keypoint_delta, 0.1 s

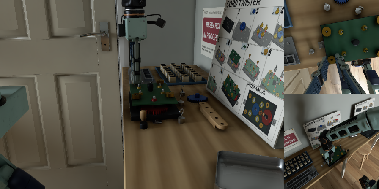R -25 191 802, 0 100 0, 17 1 -99, 22. Base. Camera 261, -1 30 95, 100 2 0

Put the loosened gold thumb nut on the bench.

R499500499486500485513500516 B500500500
